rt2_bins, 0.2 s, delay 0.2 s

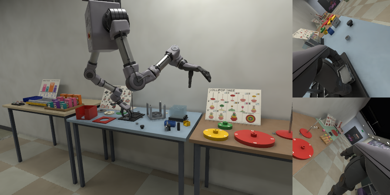R 480 -354 393, 5 -39 -92, 70 -64 30, 96, tips 15 -12 123, 26 105 124, 5 106 125, -16 106 122, -40 102 103. L 225 349 34, 14 5 -99, -63 77 -5, 62, tips 15 -8 125, 24 -85 126, 5 -85 125, -11 -40 63, -27 -38 57. Base. Camera -215 -1178 524, 38 90 -20, 92 -40 -4

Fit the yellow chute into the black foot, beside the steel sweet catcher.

0 128 128 128 128 128 128 0 128 128 128 128 128 128 128 128 128 128 128 128 128 128 128 128 128 129 128 128 128 90 128 128 128 128 128 128 128 128 128 128 128 128 128 128 128 128 128 128
